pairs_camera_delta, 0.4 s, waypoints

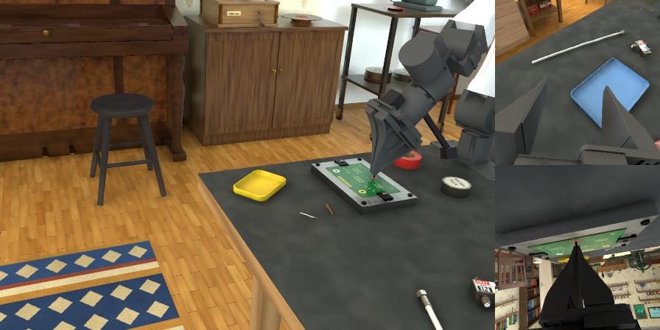R 234 6 896, -68 73 8, 34 42 -84, 2. L 425 182 344, -84 21 50, 46 -21 86, 75. Camera 407, 6 -90 -42

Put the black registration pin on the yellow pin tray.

R: position x=+1 y=-11 z=-5 rotation rx=+0.1 ry=+0.1 rz=-0.3 grip=-2
